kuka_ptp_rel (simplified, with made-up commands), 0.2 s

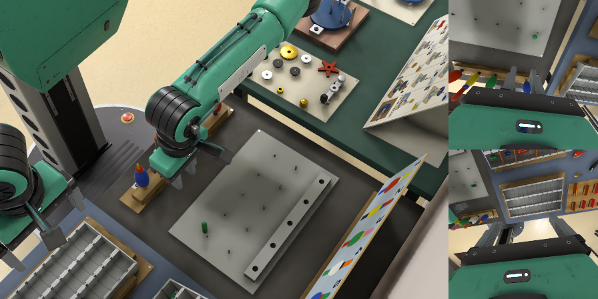R joints 114 69 -90 119 -71 105 -127, 452 -344 1063, 0 0 -100, 0 -100 0, 110. L joints 90 8 -90 100 91 -91 92, 480 -84 895, -1 1 -100, 1 -100 -1, 30. Torso joints 542. Base. Camera 858 -423 1797, -33 41 -85, 79 61 -2

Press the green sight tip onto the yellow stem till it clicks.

R: PTP_REL {A1 0.03, A2 -0.03, A3 0.02, A4 0.01, A5 0.03, A6 0.03, A7 0.05}
L: PTP_REL {A1 -1.89, A2 -2.06, A3 -2.01, A4 -7.33, A5 -1.92, A6 2.18, A7 -5.19}
